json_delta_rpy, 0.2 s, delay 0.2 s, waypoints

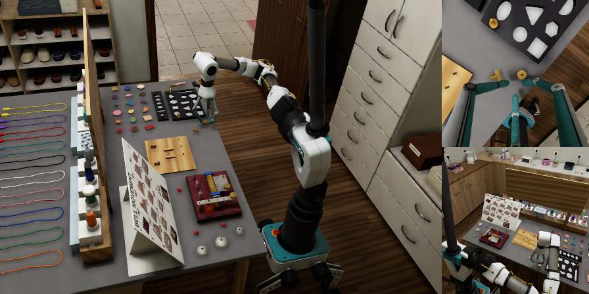R 369 -470 50, 0 1 -100, -99 -10 0, 33, tips 0 -23 200, 20 11 200, -20 12 199. Base. Camera 758 982 1228, -23 -71 -67, -96 26 6

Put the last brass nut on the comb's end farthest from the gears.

{"arm": {"position": {"x": -1.0, "y": -27.2, "z": -6.8}, "rotation": {"roll": -0.6, "pitch": 0.0, "yaw": 4.0}, "thumb": {"thumb_x": 0.0, "thumb_y": -0.2, "thumb_z": 0.0}, "index": {"index_x": 0.0, "index_y": 0.0, "index_z": 0.1}, "middle": {"middle_x": 0.3, "middle_y": 0.1, "middle_z": 0.1}}, "base": {"forward": 0.0, "left": -0.2, "turn_left": 0.0}}
